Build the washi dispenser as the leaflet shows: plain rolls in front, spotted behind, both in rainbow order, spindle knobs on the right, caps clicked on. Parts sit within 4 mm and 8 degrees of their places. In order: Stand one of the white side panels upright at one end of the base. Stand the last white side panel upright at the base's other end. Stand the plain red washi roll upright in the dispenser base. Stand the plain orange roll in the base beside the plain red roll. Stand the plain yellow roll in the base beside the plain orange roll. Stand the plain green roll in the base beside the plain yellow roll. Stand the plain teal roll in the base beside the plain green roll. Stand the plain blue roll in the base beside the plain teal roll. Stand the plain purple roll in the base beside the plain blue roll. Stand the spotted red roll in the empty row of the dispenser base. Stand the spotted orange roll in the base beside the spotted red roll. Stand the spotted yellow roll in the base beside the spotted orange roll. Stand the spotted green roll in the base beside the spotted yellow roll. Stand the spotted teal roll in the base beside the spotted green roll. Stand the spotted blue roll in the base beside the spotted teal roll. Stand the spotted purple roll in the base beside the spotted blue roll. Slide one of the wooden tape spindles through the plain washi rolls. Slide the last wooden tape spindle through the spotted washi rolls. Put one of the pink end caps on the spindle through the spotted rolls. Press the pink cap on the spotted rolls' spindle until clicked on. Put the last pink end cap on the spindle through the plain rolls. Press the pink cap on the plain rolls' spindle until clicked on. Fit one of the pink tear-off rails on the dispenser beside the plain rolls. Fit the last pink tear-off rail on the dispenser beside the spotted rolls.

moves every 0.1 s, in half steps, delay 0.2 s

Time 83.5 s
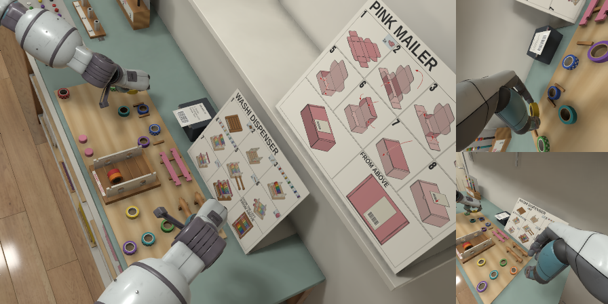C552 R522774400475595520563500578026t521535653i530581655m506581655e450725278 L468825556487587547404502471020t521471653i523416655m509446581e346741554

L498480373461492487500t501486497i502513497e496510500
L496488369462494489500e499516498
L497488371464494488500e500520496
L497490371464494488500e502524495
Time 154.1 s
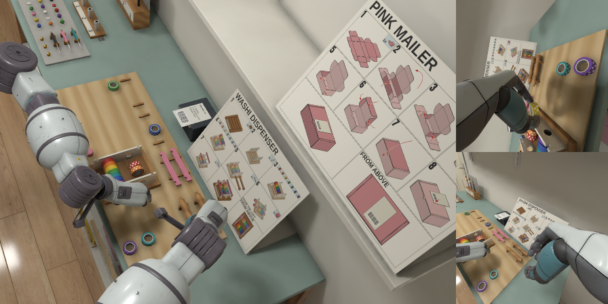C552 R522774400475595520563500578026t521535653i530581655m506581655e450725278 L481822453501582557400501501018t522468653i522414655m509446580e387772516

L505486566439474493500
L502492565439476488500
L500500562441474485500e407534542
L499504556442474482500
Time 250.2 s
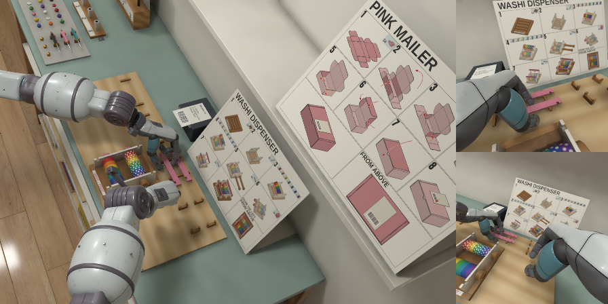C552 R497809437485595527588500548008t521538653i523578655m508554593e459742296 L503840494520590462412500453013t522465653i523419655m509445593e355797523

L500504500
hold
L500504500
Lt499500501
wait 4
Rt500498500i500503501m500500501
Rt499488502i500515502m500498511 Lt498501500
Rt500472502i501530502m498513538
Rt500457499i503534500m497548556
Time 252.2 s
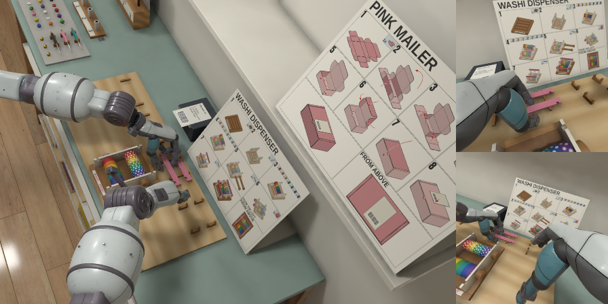C552 R497809437485595527588500548119t521487652i530626655m505630654e459742296 L503840493520590462412500453013t522465653i523419655m509445593e355797523

Rt500509502i500496501m500496500 Lt499498501i500504500
Rt500513502i500492501m500493500 Lt500497501i501505500
Rt500515501i500490500m500490500 Lt500496500
Rt500512500i500490500m500489500 Lt500494500i501506500
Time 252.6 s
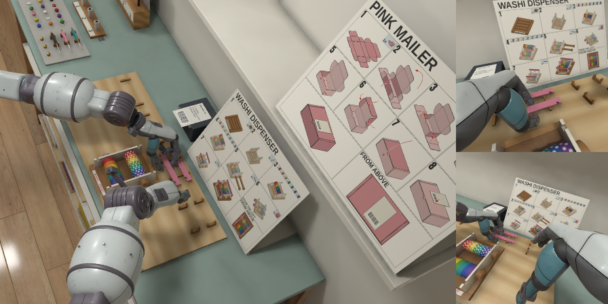C552 R497809437485595527588500548119t521488652i530628654m506630654e459742296 L503840493520590462412500453012t522465653i523420655m509445593e355797523

Rt500510500i500490500m500489500 Lt499494500i500505500
Rt500510500i500490500m500489500 Lt499493500i500505500
Rt500511500i500490500m500489500 Lt499496499i500502500
Rt500511500i500490500m500489500 Lt500490497i501506498m500500498
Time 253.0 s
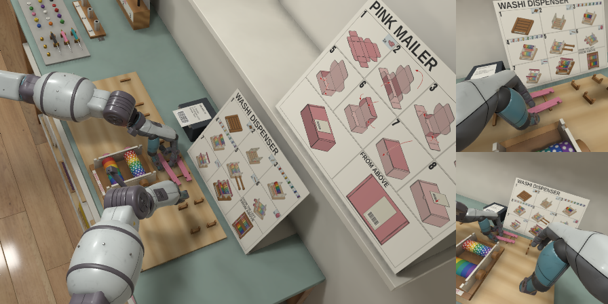C552 R497809437485595527588500548090t521505653i530614655m506616654e459742296 L503839494520590462412500453007t522464654i524426655m509445593e355797523

Rt500510500i500489500m500489500 Lt501485495i502512496m500501496
Rt500509500i500489500m500489500 Lt501481494i503515494
Rt500508500i500489500m500489500 Lm500500496
Rt500507500i500495500m500490500 Lt501482495i502515495m500500496
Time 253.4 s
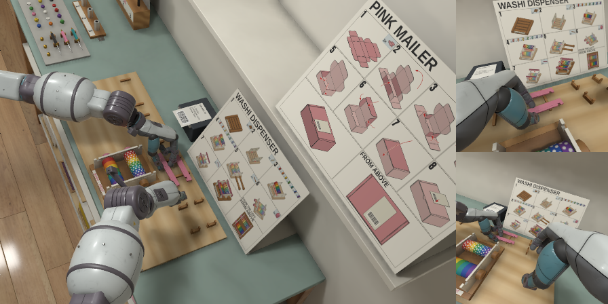C552 R497809437485595527588500548063t521518653i530601655m506602654e459742296 L503839493520590462412500453005t522462654i524428655m509446591e355797523

Rt500502500i500495500m500495500 Lm500500496
Rt500502500i500496500m500497500 Lm500500496
hold
Rt500499500i500499500 Lm500500496
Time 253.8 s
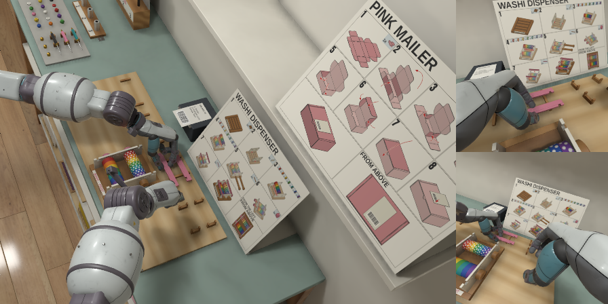C552 R497809437485595527588500548044t521526653i530591655m506590654e459742296 L503839493520590462412500453004t522461654i524429655m509446586e355797523

Rt500502500i500498500
Rt500501500i501500500 L501502502m500500496
Ri500501500 L501494502
Ri500501500 L501480502502498499500m500499498e500490509
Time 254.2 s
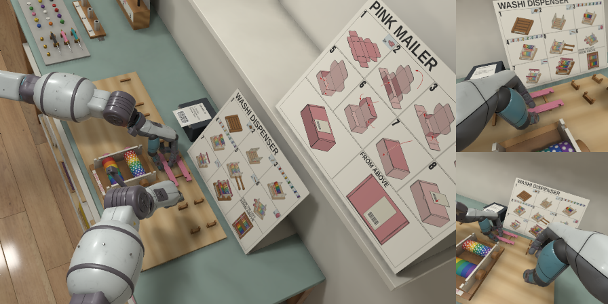C552 R497809437485595527588500548041t521526653i530588655m506589654e459742296 L503839493520590462412500453004t522461654i524429655m509446582e355797523

L497460499504498495500t502487497i502511497m500498499
L491442496508496489500t503491498i501507498
L476436493514494481500t503492498
L457434488523492471500t502491498i501509497
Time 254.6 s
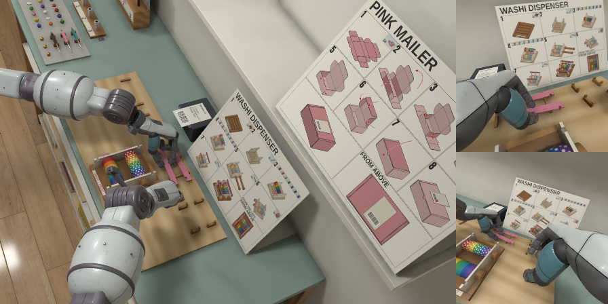C552 R497809437485595527588500548041t521527653i530588655m506589654e459742296 L503835494522590463412502452004t520461653i524428655m509445579e355795524

R498500505498498501500 L438436479528490464500t502490497i502511496
R498498513492496507500 L420442476530488458500t502488497i502512496e401552495
R499494535483492514500 L411452472530490456500t502486496i502513495e393558484
R496490566474486523500 L409460475529490454500t502484496i502514495e388564471
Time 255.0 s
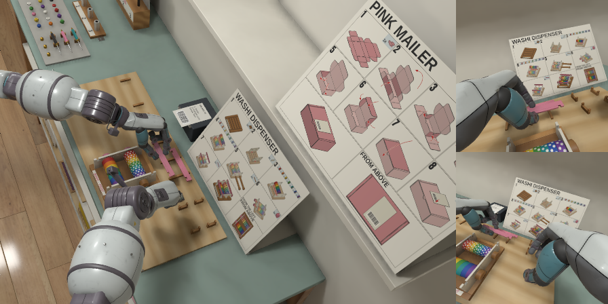C552 R497809437485595527587501548040t521528653i530588655m506589654e460742296 L496822492540589478417525449005t521461653i524427655m509444579e343800526

R491486599467482527500 L419472478528492455500t503483495i503516494
R487482617464482529500e551472675 L436484483525492459500
R484480623465482528500e539472686 L456490486522494465500
R484480619464484527500e523476691 L474496489515496473500i502515495
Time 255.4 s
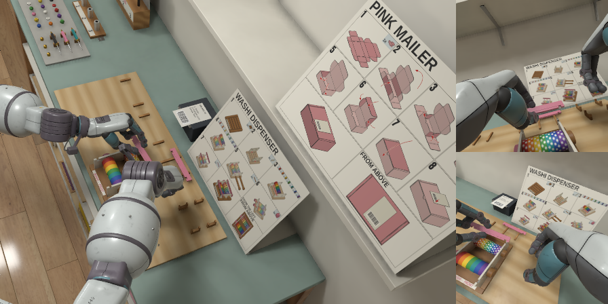C552 R495808448469595509581521554040t521528653i530588655m506589654e468738315 L479812488567574500435559453004t521460653i524428655m509444579e321812521

R485486609464486527500e506484693 L485502494509498484500
R484488598467488523500e491488679 L495502498504498491500
R481492586472490520500e480490658
R481498561482494512500 L500504500t504486496i502514495
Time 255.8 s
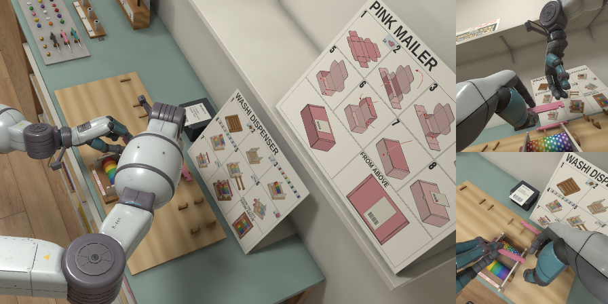C552 R491804471451585481567551554040t521528653i530588655m506589654e473734354 L473810486580560510449575459004t521460653i524428655m509444579e310821512

R486498537 Lt503491498i501509497
R493500513497500499500 Lt503492499i501508498
Lt502492498
hold
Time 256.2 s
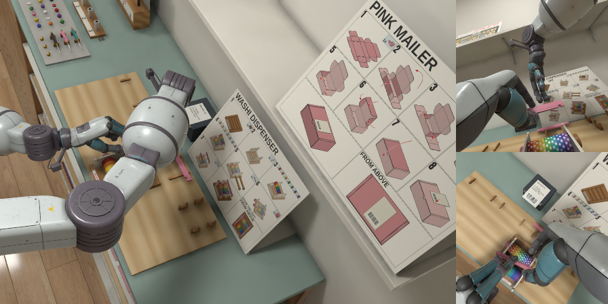C552 R487802485444576467559565549040t521528653i530588655m506589654e469733378 L473810487581558511450576459004t522460653i524427655m509444579e310822510

hold
hold
hold
hold
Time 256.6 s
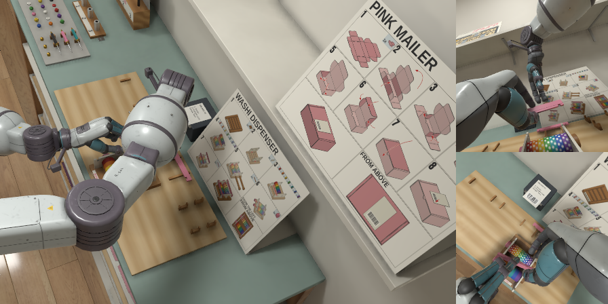C552 R486802485444576466559565548040t521528653i530588655m506589654e469733379 L473810486581558511450576459005t522461654i524427655m509444579e310822510

R495510496501498502500t500502500i500498500m500499500
R492520493500496504500t500505500i500495500m500496500
R484530488501496506500t500505500i500495500m500496500
R481534486501496506500t500505500i500495500m500496500
